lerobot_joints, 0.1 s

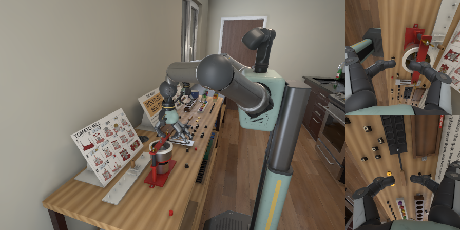R joints 122 53 -132 90 -75 18 127, 547 -421 184, 0 0 -100, 100 -8 0, 30, tips 0 -25 129, 23 99 133, 0 23 131, -23 102 129. L joints 141 57 -132 124 -79 24 -31, 430 316 254, 0 -1 -100, 100 0 0, 27, tips 0 23 129, 23 -100 131, 0 -21 131, -23 -102 129. Torso joints 811. Base. Camera 157 1058 676, 30 -88 -36, -95 -33 1
{"right_j1.pos": 122.4, "right_j2.pos": 53.2, "right_j3.pos": -131.6, "right_j4.pos": 90.2, "right_j5.pos": -75.2, "right_j6.pos": 18.4, "right_j7.pos": 126.9, "right_grip.pos": 24, "right_thumb_x.pos": 0.0, "right_thumb_y.pos": -24.9, "right_thumb_z.pos": 128.7, "right_index_x.pos": 23.0, "right_index_y.pos": 98.8, "right_index_z.pos": 132.5, "right_middle_x.pos": 0.0, "right_middle_y.pos": 23.2, "right_middle_z.pos": 130.8, "right_ring_x.pos": -23.0, "right_ring_y.pos": 102.3, "right_ring_z.pos": 129.5, "left_j1.pos": 141.4, "left_j2.pos": 57.2, "left_j3.pos": -131.5, "left_j4.pos": 124.1, "left_j5.pos": -78.6, "left_j6.pos": 23.5, "left_j7.pos": -30.7, "left_grip.pos": 21, "left_thumb_x.pos": 0.0, "left_thumb_y.pos": 23.3, "left_thumb_z.pos": 129.1, "left_index_x.pos": 23.0, "left_index_y.pos": -100.1, "left_index_z.pos": 131.4, "left_middle_x.pos": 0.0, "left_middle_y.pos": -21.3, "left_middle_z.pos": 130.8, "left_ring_x.pos": -23.0, "left_ring_y.pos": -102.3, "left_ring_z.pos": 129.2, "t1.pos": 811.2, "forward.pos": 0.0, "left.pos": 0.0, "turn_left.pos": 0.0}

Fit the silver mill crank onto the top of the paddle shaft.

{"right_j1.pos": 122.4, "right_j2.pos": 53.3, "right_j3.pos": -131.6, "right_j4.pos": 90.2, "right_j5.pos": -75.2, "right_j6.pos": 18.4, "right_j7.pos": 126.8, "right_grip.pos": 24, "right_thumb_x.pos": 0.0, "right_thumb_y.pos": -24.8, "right_thumb_z.pos": 128.8, "right_index_x.pos": 23.0, "right_index_y.pos": 102.9, "right_index_z.pos": 128.5, "right_middle_x.pos": 0.0, "right_middle_y.pos": 23.2, "right_middle_z.pos": 130.9, "right_ring_x.pos": -23.0, "right_ring_y.pos": 102.7, "right_ring_z.pos": 129.4, "left_j1.pos": 141.4, "left_j2.pos": 57.2, "left_j3.pos": -131.5, "left_j4.pos": 124.1, "left_j5.pos": -78.6, "left_j6.pos": 23.6, "left_j7.pos": -30.6, "left_grip.pos": 21, "left_thumb_x.pos": 0.0, "left_thumb_y.pos": 23.1, "left_thumb_z.pos": 129.4, "left_index_x.pos": 23.0, "left_index_y.pos": -103.5, "left_index_z.pos": 128.2, "left_middle_x.pos": 0.0, "left_middle_y.pos": -21.2, "left_middle_z.pos": 130.8, "left_ring_x.pos": -23.0, "left_ring_y.pos": -102.4, "left_ring_z.pos": 129.1, "t1.pos": 811.2, "forward.pos": 0.0, "left.pos": -61.4, "turn_left.pos": 0.0}
